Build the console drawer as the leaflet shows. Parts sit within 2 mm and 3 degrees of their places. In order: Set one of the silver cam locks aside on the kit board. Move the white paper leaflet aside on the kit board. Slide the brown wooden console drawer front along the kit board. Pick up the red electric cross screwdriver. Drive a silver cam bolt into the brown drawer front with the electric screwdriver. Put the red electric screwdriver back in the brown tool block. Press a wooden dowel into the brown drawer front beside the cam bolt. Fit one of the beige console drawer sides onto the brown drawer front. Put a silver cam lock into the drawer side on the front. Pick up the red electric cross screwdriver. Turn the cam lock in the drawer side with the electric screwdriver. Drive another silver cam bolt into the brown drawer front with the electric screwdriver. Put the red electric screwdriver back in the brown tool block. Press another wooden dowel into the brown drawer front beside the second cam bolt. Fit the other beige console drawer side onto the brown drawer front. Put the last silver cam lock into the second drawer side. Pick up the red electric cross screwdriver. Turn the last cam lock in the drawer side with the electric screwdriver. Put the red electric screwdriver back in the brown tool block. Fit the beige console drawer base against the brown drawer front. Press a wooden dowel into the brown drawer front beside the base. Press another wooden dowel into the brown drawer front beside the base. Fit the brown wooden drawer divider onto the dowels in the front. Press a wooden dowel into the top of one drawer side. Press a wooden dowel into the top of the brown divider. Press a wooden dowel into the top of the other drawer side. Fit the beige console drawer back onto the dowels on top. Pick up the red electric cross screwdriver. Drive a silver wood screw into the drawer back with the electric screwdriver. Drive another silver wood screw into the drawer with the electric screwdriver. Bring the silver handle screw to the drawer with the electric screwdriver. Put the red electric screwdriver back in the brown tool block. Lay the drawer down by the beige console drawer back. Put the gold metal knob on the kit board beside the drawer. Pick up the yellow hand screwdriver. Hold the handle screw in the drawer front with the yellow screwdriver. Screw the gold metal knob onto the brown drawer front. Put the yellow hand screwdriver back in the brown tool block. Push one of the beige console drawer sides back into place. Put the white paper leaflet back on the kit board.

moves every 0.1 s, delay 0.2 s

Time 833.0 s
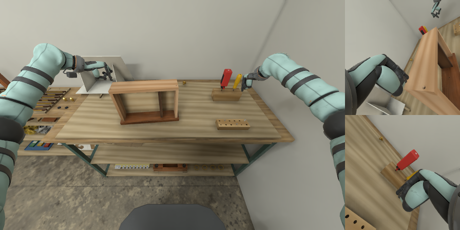C546 R593596390500600497499503600000t517537568i515539604m505537563e605558296 L422577385530594517434533433000t518463568i515460605m505463563e389563293 E500542

L500499499
hold
R500498498 L500498498
R500492498e497498501 L500492498501500500500e504498502
R500484498501500500500e494493501 L500484498e508492503
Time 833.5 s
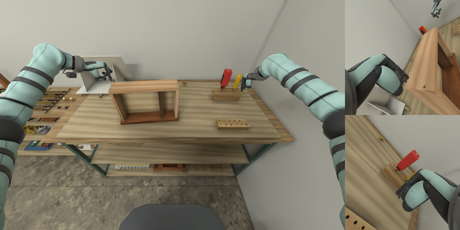C546 R593596390500600497499503600000t517537568i515539604m505537563e605558296 L422577385530594517434533433000t518463568i515460605m505463563e390563293 E500542

R500477498e491488501 L500476497e511485503
R500472497e489484503 L501472497e512480504
R500475498e489484503 L501476498e512480504
R499479499e489484503 L500478499e510480504
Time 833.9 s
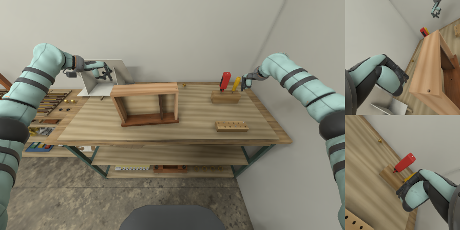C545 R593594392500600497499503600000t517537568i515539604m505537563e603559297 L422575387530594517434534433000t518463568i515460605m505463563e392563296 E500542

R499482499e490484502 L500482500e509481503
R500482499e490484502 L500482500e509480503
R500480499e489483503 L500480499e510479503
R500483498e489484503 L501482498e510481502
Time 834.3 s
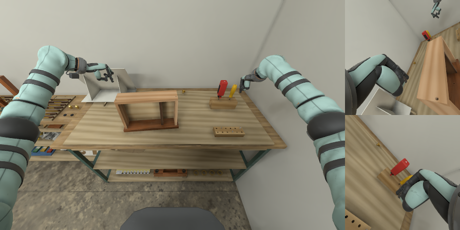C544 R593594395500600497499503600000t517537568i515539604m505537563e600562301 L422575390530594517434534433000t518463568i515460605m505463563e395565300 E500542

R500491498e490491503 L501490498e509488502
Re492498503 Le505496503
L500501499
hold
